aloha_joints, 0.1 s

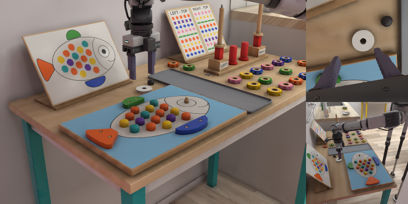R joints -35 104 106 96 78 74 -37, 765 -101 839, 0 1 -100, -35 -94 -1, 65. Torso joints 603. Base. Camera 254 837 1200, 41 -82 -40, -89 -45 -1
[-0.602, 1.808, 1.846, 1.672, 1.358, 1.286, -0.651, 0.59, 0.603, 0.000, 0.000, 0.000]

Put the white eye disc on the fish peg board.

[-0.552, 1.784, 1.863, 1.641, 1.376, 1.272, -0.675, 0.59, 0.603, 0.000, 0.000, 0.000]
